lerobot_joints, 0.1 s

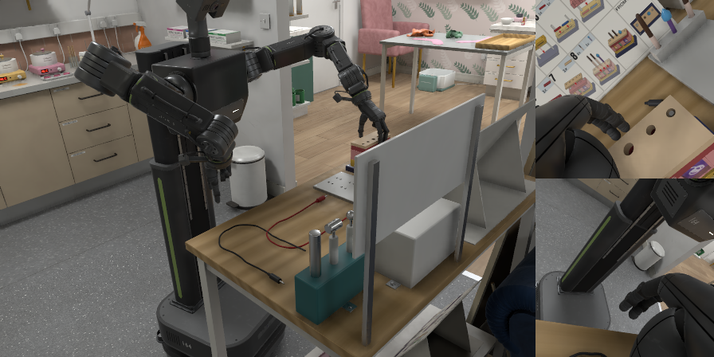R joints -26 124 4 105 149 -81 -129, 352 -351 994, 0 0 -100, -71 71 0, 64, tips 13 1 104, 20 77 105, 6 78 105, -8 34 55, -18 33 50. L joints 112 59 -122 114 68 -46 50, 533 222 961, -1 -1 -100, -96 27 1, 66, tips 13 0 105, 20 -78 106, 6 -78 105, -8 -35 49, -19 -34 45. Torso joints 701. Base. Camera 1017 -1103 1495, -51 75 -43, 84 53 -6
{"right_j1.pos": -25.7, "right_j2.pos": 124.2, "right_j3.pos": 4.4, "right_j4.pos": 105.5, "right_j5.pos": 149.0, "right_j6.pos": -80.8, "right_j7.pos": -128.8, "right_grip.pos": 79, "right_thumb_x.pos": 12.6, "right_thumb_y.pos": 1.1, "right_thumb_z.pos": 104.4, "right_index_x.pos": 20.0, "right_index_y.pos": 77.3, "right_index_z.pos": 105.4, "right_middle_x.pos": 5.7, "right_middle_y.pos": 77.9, "right_middle_z.pos": 105.4, "right_ring_x.pos": -8.2, "right_ring_y.pos": 34.2, "right_ring_z.pos": 55.1, "right_little_x.pos": -18.0, "right_little_y.pos": 32.9, "right_little_z.pos": 49.8, "left_j1.pos": 112.3, "left_j2.pos": 59.0, "left_j3.pos": -121.6, "left_j4.pos": 113.6, "left_j5.pos": 67.8, "left_j6.pos": -46.5, "left_j7.pos": 49.8, "left_grip.pos": 82, "left_thumb_x.pos": 12.9, "left_thumb_y.pos": 0.0, "left_thumb_z.pos": 104.7, "left_index_x.pos": 19.9, "left_index_y.pos": -78.4, "left_index_z.pos": 105.5, "left_middle_x.pos": 5.6, "left_middle_y.pos": -78.3, "left_middle_z.pos": 105.5, "left_ring_x.pos": -8.2, "left_ring_y.pos": -34.7, "left_ring_z.pos": 49.4, "left_little_x.pos": -18.5, "left_little_y.pos": -34.1, "left_little_z.pos": 44.6, "t1.pos": 701.5, "forward.pos": 0.0, "left.pos": 0.0, "turn_left.pos": 0.0}

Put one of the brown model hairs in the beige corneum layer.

{"right_j1.pos": -25.8, "right_j2.pos": 124.2, "right_j3.pos": 4.4, "right_j4.pos": 105.5, "right_j5.pos": 149.0, "right_j6.pos": -80.8, "right_j7.pos": -128.8, "right_grip.pos": 79, "right_thumb_x.pos": 12.5, "right_thumb_y.pos": 1.1, "right_thumb_z.pos": 104.4, "right_index_x.pos": 20.0, "right_index_y.pos": 77.2, "right_index_z.pos": 105.4, "right_middle_x.pos": 5.8, "right_middle_y.pos": 77.7, "right_middle_z.pos": 105.4, "right_ring_x.pos": -8.3, "right_ring_y.pos": 34.2, "right_ring_z.pos": 55.1, "right_little_x.pos": -17.3, "right_little_y.pos": 33.0, "right_little_z.pos": 49.4, "left_j1.pos": 112.5, "left_j2.pos": 59.0, "left_j3.pos": -121.6, "left_j4.pos": 113.6, "left_j5.pos": 68.0, "left_j6.pos": -46.7, "left_j7.pos": 49.6, "left_grip.pos": 80, "left_thumb_x.pos": 12.9, "left_thumb_y.pos": 0.0, "left_thumb_z.pos": 104.6, "left_index_x.pos": 19.9, "left_index_y.pos": -77.9, "left_index_z.pos": 105.5, "left_middle_x.pos": 5.5, "left_middle_y.pos": -78.3, "left_middle_z.pos": 105.5, "left_ring_x.pos": -8.2, "left_ring_y.pos": -34.4, "left_ring_z.pos": 54.1, "left_little_x.pos": -17.9, "left_little_y.pos": -33.3, "left_little_z.pos": 46.6, "t1.pos": 701.5, "forward.pos": -0.1, "left.pos": 0.0, "turn_left.pos": 0.0}
